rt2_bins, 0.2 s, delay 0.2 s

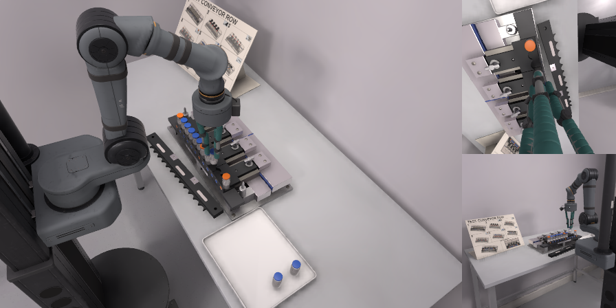R 444 -20 984, -1 -1 -100, -79 -61 1, 21. Base. Camera 209 -660 1746, 27 60 -75, 92 -40 1

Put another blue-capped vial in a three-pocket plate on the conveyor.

0 128 129 127 128 128 128 221 128 128 128
